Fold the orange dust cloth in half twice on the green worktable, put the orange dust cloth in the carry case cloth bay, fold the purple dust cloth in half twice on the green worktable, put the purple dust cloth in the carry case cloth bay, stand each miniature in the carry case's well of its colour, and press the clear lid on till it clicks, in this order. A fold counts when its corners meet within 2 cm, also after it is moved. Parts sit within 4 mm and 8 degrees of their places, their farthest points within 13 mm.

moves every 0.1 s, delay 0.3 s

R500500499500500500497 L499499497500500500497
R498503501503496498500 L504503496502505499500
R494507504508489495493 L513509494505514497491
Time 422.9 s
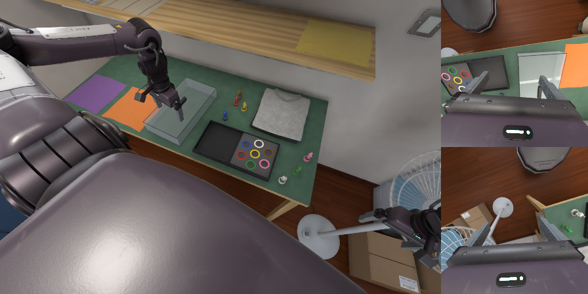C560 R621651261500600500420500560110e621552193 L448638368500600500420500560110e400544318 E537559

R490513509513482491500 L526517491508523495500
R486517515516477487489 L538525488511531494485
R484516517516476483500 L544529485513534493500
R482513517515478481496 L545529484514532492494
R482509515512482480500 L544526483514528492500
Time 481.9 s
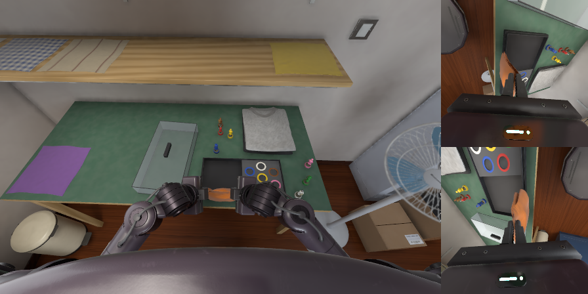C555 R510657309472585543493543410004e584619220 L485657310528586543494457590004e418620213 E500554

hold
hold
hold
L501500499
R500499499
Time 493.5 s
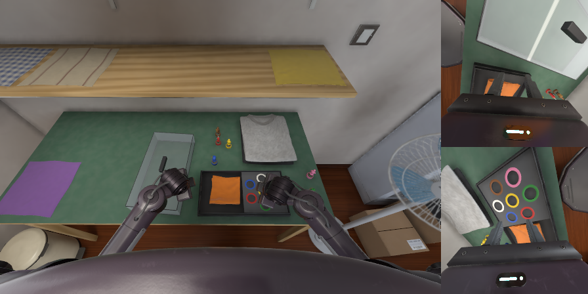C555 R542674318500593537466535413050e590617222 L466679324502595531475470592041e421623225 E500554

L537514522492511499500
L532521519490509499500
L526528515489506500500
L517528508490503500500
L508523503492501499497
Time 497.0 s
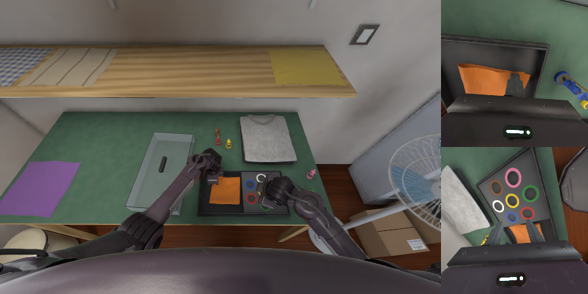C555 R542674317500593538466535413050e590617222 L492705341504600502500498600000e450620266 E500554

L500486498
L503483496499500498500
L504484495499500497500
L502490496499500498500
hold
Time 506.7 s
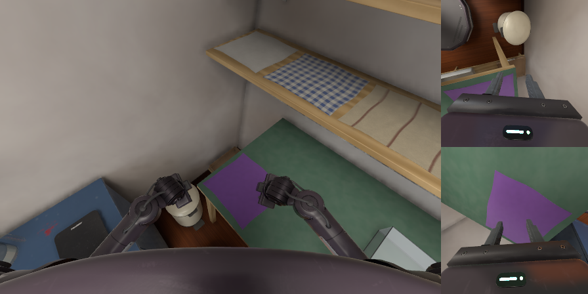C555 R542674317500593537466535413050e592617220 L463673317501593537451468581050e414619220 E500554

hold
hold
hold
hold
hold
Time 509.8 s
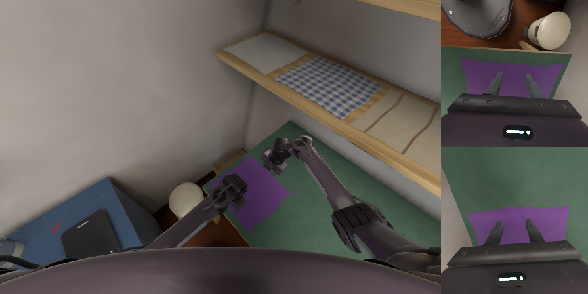C555 R557695350500600509563507423050e580613270 L510694312500600509437493577050e445626244 E500554

R503521504495500500500 L501523503495500500500
R502516501 L500517501
R500510499500500499491 L499511499500500500492
R499505497 L499505498
R499504497500500500490 L499504498500500500490
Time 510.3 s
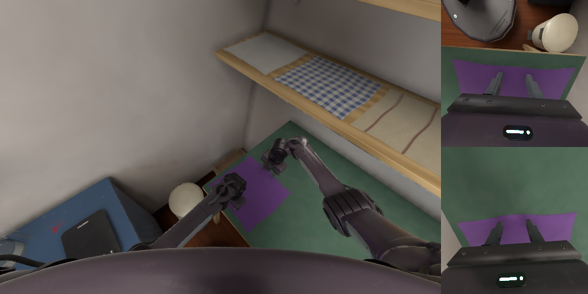C555 R559705352499600500563501422050e574609278 L511704313499600500437499578050e452625248 E500554

L499504499500500500490
R499505497499500501490 L497505500500500500490
R498504498500500500490 L497504500500500500490
R498504497500500500490 L497504500500500500490
R499503497500500501490 L498503499500500500490
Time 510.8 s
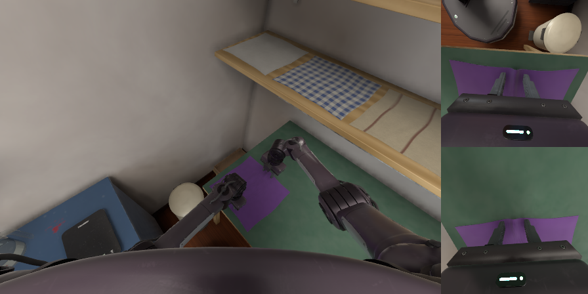C554 R560707353500600500563500422041e573608281 L512707314500600500437500578037e454625250 E500554

R499503497500500501490 L498502499500500500490
R499502497500500500490 L498502498500500501491
R499502497500500500490 L498501498500500500494
R499501498500500500494 L498501499500500500495
R499500497500501500495 L498500499
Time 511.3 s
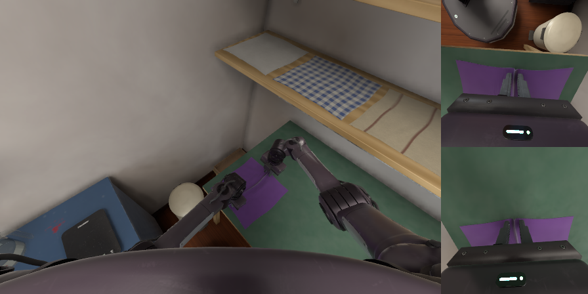C555 R559707353500600500563500422020e573608281 L512707314500600500437500578012e454625250 E500554

hold
R499498497 L498498499
R499491497500500501500 L498491499501500501500
R499482498502500502500 L498483499502500501500
R499477499504500502500 L499477499504500502500
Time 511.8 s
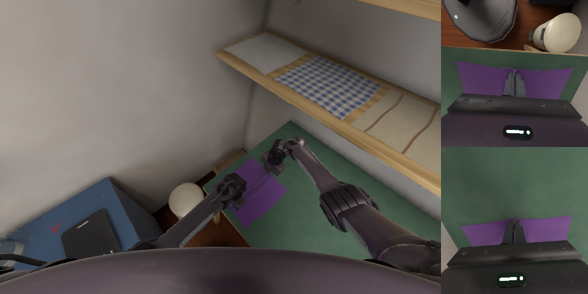C555 R559707353500600500563500422003e573609280 L512707314500600500438500578002e454625249 E500554

R499476498504500503500 L499476498505500503500
R499484498 L499485498503500503500
R499494499501500501500 L499495499
hold
hold
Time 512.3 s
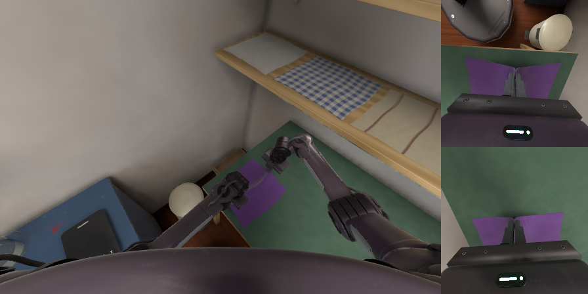C555 R559697352496600505562507422003e579611274 L511697314496600506438493578002e449625248 E500554

hold
hold
hold
hold
R499499499
hold
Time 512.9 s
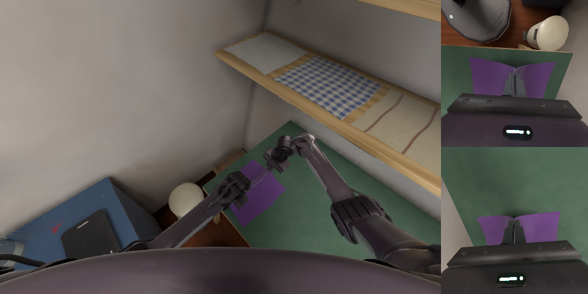C555 R559697352495600506562507422003e579611274 L511696313495600505438493578002e449625248 E500554

hold
R498486498506500503500e507507484 L499486498504500500500
R497473497513500507500 L498473497507500500500
R498465494520500509500 L497465494510500500500
R497461493525501512500 L496461493511500501500
R494464491526500513500 L494464493512500502500
R492471491526500514500e519499441 L494472492513500503500
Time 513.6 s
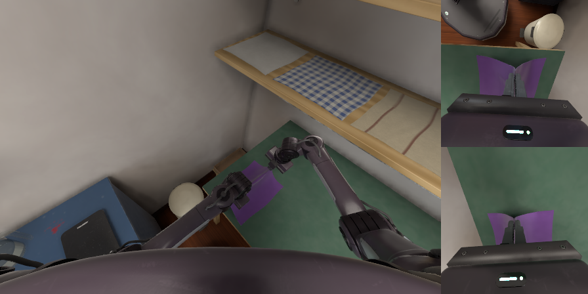C555 R558687351487596523561526425003e587615260 L511687312495599515438485577002e442626248 E500554

R491478490525500514500e509498443 L492480490513500503500
R492484488525500514500e502498447 L491485488513500504500
R492488487523500513500 L491490486512500507500
R493492486518500511500 L492493486512499509500
R497500484513499509500 L496501484511499508500
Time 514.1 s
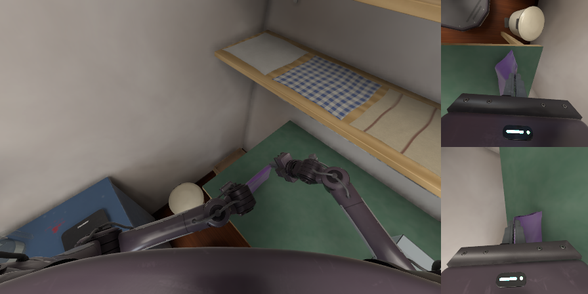C555 R555673347467573560550567445003e596615234 L508673309491593536439466571002e428622258 E500554

R502512481509499506500 L500512481508500507500
R510521476502500501500 L509522476501500502500
R518527472494501496500 L518527471494500496500
R521528470487501492500 L522529469491500495500
R522529469482500490500 L522529470491500498500
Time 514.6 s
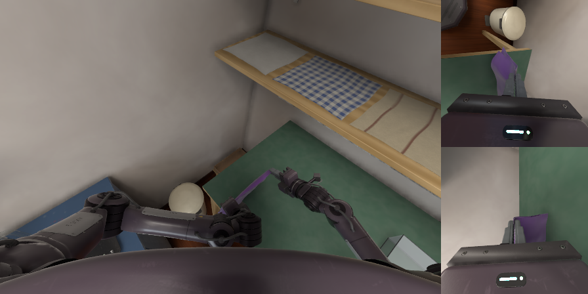C555 R554675338456549575537586465003e594613216 L506674300479582553444445562002e429613277 E500554

R521528472480499490500 L521528471493500500500
R520528474480499490500 L520527473494500501500
R519527475481499491500 L519527475494499501500
R519526475481499491500e505500514 L518526475494499501500
R516523477483499492500 L516523476495500501500
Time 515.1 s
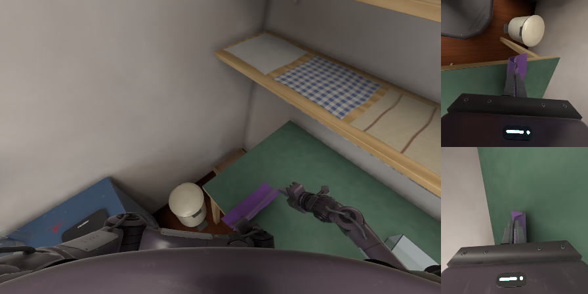C555 R566690323466575557549566443003e600608214 L518691285482589541442457569002e439620266 E500554

R513519480487500494523 L514519480496500500524
R509512487492500496500 L509512487
R504504493 L504504493499500500500
R501499497 L501500497
hold
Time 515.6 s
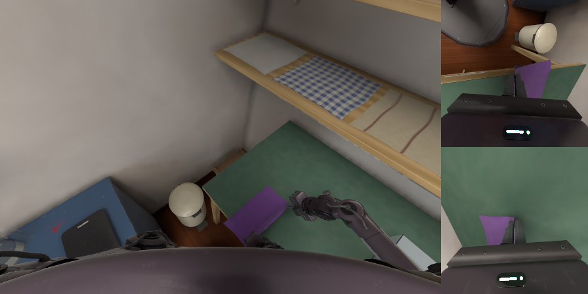C555 R575703311477592532557539428003e603607221 L527704273479592532442462572002e452623255 E500554

R499499499 L499499499
hold
hold
hold
hold
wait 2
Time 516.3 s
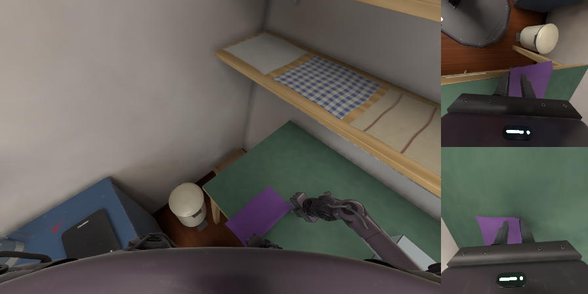C555 R576704310478593531558538428026e603607221 L528704272479593531442462572026e454623254 E500554

hold
R499500500
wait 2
R499486499 L499486500
R495473499499501498505 L496473501499501499503
R482474498497505491500 L482471506496503496500
R468479497496510483509 L467475512493506494505
R457485497496513479500 L457480516492508493500
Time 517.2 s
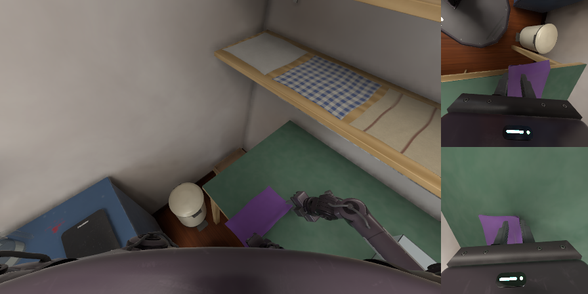C555 R576700310478593531558538427026e604607220 L528700272479593531442463573026e453623255 E500554

R453489498497513479505 L455485518491509492503
R452493498501513484500 L456487518491509491500
R453496497505512491503 L458487518493509491503
R455499498508511498500 L459489518496509491500
R453500500511510505505 L458491519499510492504
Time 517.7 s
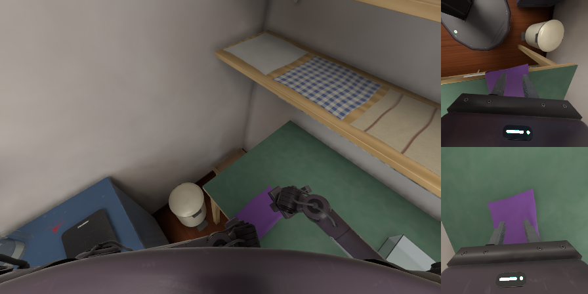C555 R556691310514596526550516415040e599612224 L510688280495598519449482584034e429624248 E500554

R449501501514510511500 L455495522503510493500e511492443
R445503502516509516504 L453498525507510494504e517491452
R445503503517508520500 L451502525512511495500e505490467
R446503503518506523503 L451505526517511496504e486488482
R449502503517505524500 L453508528521510497500e466485491
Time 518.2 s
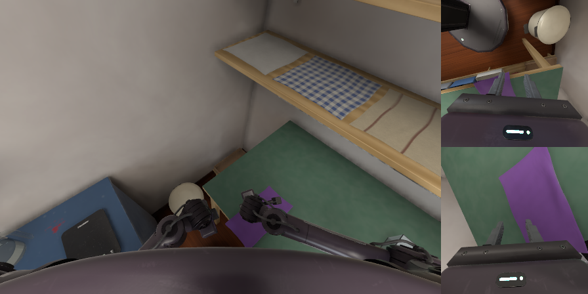C555 R529691311515590541529536411052e598612247 L486684291514598515464491593045e423621215 E500554

R452501503516504525500 L454510528525510498505e458481496
R461500501514503522500 L457511528528509499500e464481495
R471500500511502517500 L460512526529508501500e477485496
R483500500506501511500 L467511521526506503500
R494500499 L475509516521503503500
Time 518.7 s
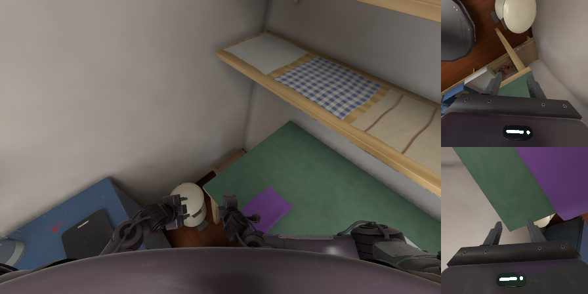C555 R502692313485572567496568426055e588615259 L461688306526585545482458589054e414614204 E500554

L486505509513501502500
L496501503506500501500
L500500500
L501500499
R501500499501500500500
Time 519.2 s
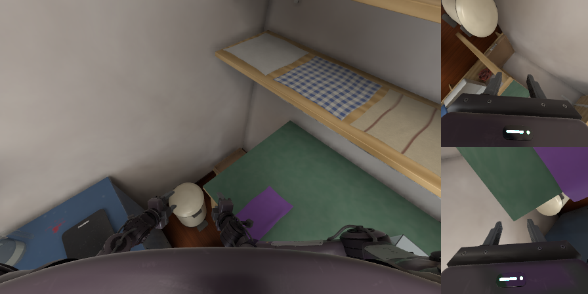C555 R496693314477565573486572432055e583618258 L447693315529565571491428569054e407610203 E500554

hold
hold
L503499500
hold
hold
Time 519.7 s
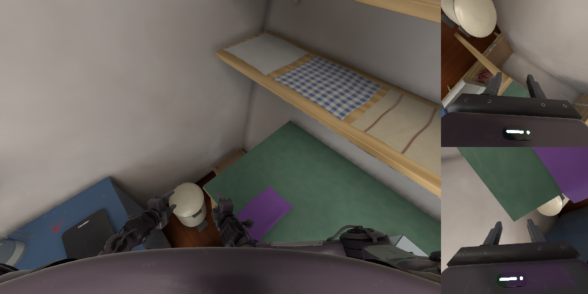C555 R496693314477564573486572432055e583618258 L447693315528564571491428568054e407610203 E500554

hold
B500500499
B498501493
B494504483
R500499499 B491506471
B488508461
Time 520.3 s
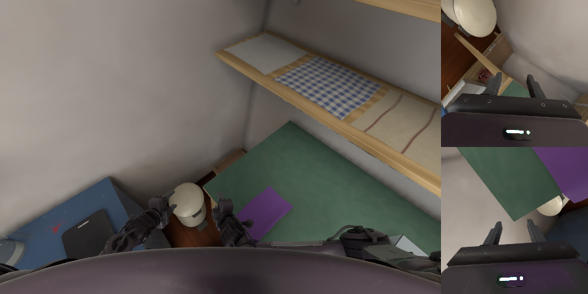C555 R496693313477564573486572432055e583618257 L448693315528564571491428569054e408610203 E500554

B485510452
B483512443
B481514436
B479515431
B478516427
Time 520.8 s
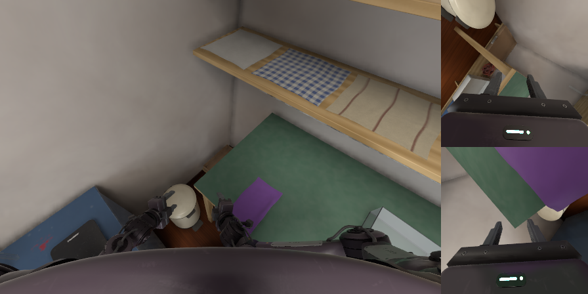C555 R496693313477564573486572432055e582618260 L448693315528564571491428568054e408610202 E500554

B478516424
B477517423
B477517423
B478516425
B479515429
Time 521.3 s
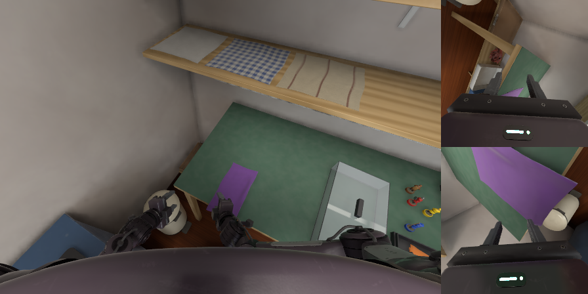C555 R496693314477564573486572432055e583618258 L448693315528564571491428569054e407610203 E500554

B480514434
B482513440
B485511449
B487509457
B490507467
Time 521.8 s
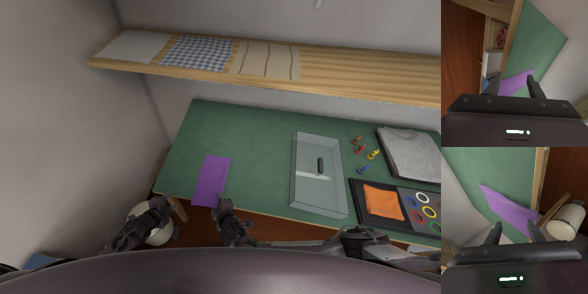C554 R496693314477564573486572432055e583618258 L448693316528564571491428568054e408610204 E500554

B493505477
B497502488
hold
hold
hold
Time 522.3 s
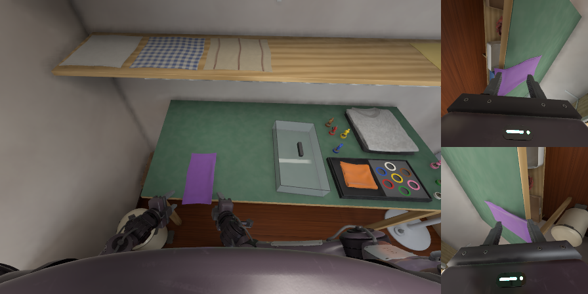C554 R496693314477564573486572432055e583618259 L448693316528564571491428568054e408610203 E500554

hold
hold
hold
hold
hold
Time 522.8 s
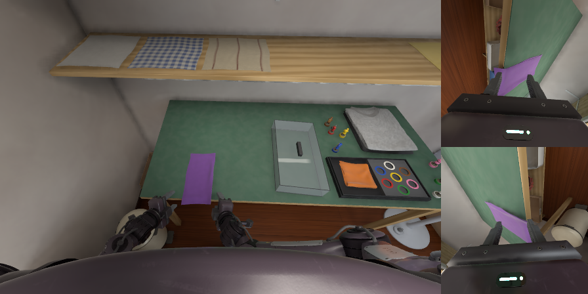C555 R496693314477564573486572432055e583618258 L448693315528564571491428569054e408610203 E500554

R491506498503500500500 L508506498503500500500
R480514497506501500500 L516514496506499500500
R471521496508501500500 L521521494508498499500
R469525497509501500500 L523525495509499499500
R479526503506501500500 L516527502506500499500
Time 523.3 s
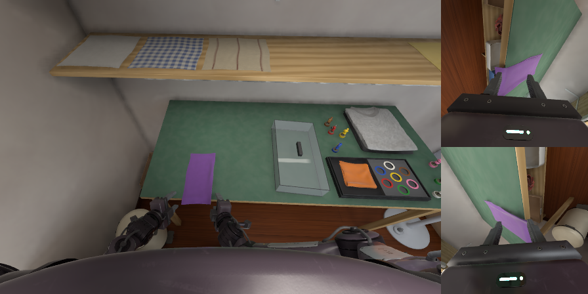C555 R493695313477562575486574434055e580619257 L450695315528562573491426566054e409611203 E500554

R492524509 L508524509
R500516513501500500500 L503515513
R502507513500500500486 L502506513500500501486
R502500507 L501500507
R501497500500500500470 L501496500500500500470
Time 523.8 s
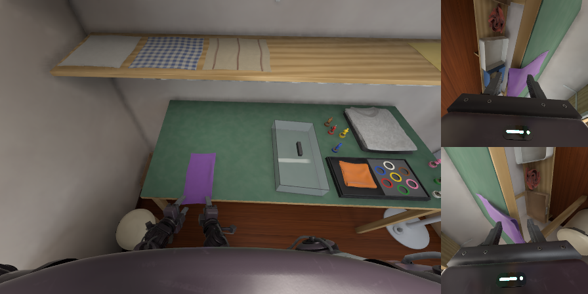C554 R482708316478554581485581443055e558625253 L458708317528554579489420558054e420618208 E500554

R501495497 L500495497
R501496497500500500471 L500496497500499500476
R501497498 L500497497
R501498497500500500494 L501498497500500500494
R500498497500500500495 L500498499500500500495
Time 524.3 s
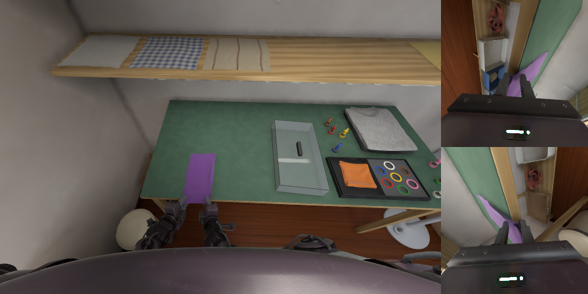C555 R482708318478554582485581443018e557625254 L458708319528554579489420558017e420619211 E500554

L501502496
R500501498 L501501497
hold
R501500498 L500500497
R501498497498499500500 L500498497
R500492495495499500500e515497507 L500491495495501501500
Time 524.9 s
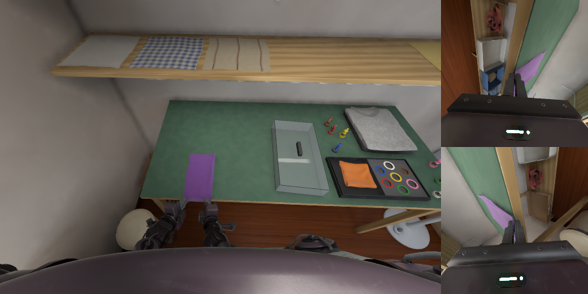C555 R482706318478553582485581444003e557625254 L458706319527553580489419558003e420619209 E500554

R500483492491499500500e524495510 L501481492491502501500
R500474487487498500500 L501473488488502501500
R501468483486498500500 L500469484486502501500
R500468479487498501500 L500469480486502501500
R499473475487498501500 L500473477487502501500
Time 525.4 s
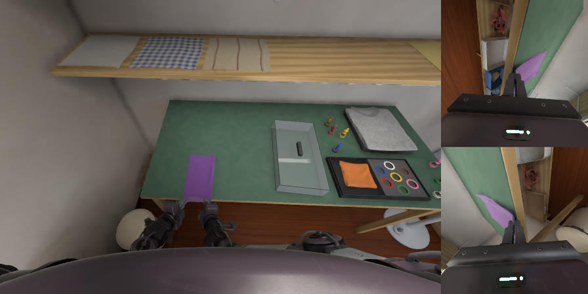C555 R482701315477561576486575435003e568623257 L458701316528561574490425566003e415615205 E500554

R499477472488499500500 L500477475489502501500e488486488
R499478472490499500500 L499479475490502501500
R500480474491499500500 L499481477491501501500
R500484478493499500500 L500484481492501501500
R501491487496499500500 L501491489
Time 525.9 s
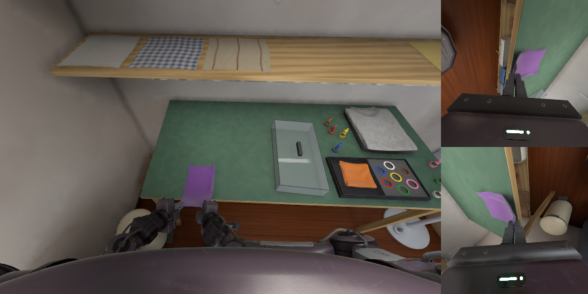C555 R482687304475576559488558420003e578621256 L458687306529576558494441581003e407608199 E500554

L500497497
hold
hold
hold
hold
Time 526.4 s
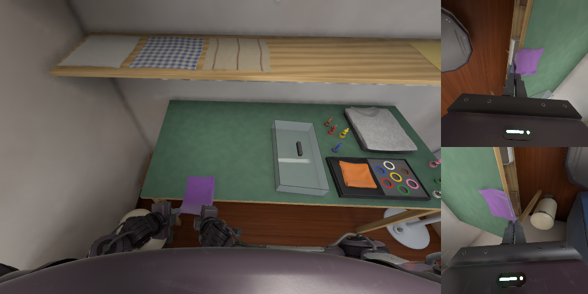C554 R481680295474582550490549414003e581620253 L457680298529582548496451587003e403603197 E500554

R503498512 L503498510
R506497526 L506496522500499500500
R509497537499499500500 L508496533
R509498543499498500500 L509498538499499500500
R507503545499497500500 L507503539498498500500
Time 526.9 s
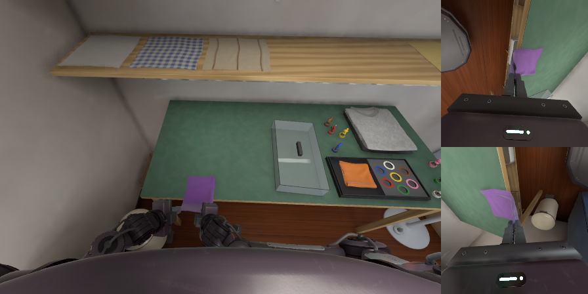C554 R482680300474582551489550414003e581620254 L458680302529582549496450587003e404604199 E500554

R504510543498496500500 L504510538498497500500
R502517540496496500500 L502518537496498500500e520520538
R502524536494497500500 L502524535494499500500e522518541
R502531530492498500500 L502530530492500500500
R502535524489498500500 L501535523489501500500
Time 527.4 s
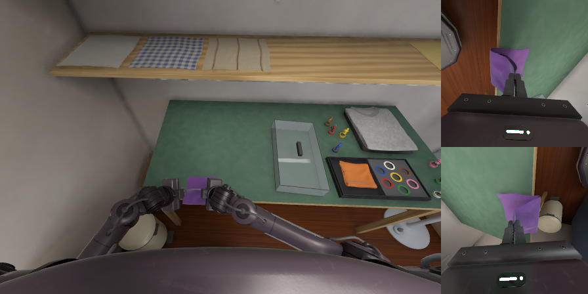C555 R485683323472584547494547412003e578622250 L461683322528584547492453588003e410617215 E500554

R501529515489498500500 L501529514489501500500
R501520506490499500500 L501520507491501500500
R501509500 L500510501494501500500
hold
R501499498500500500500
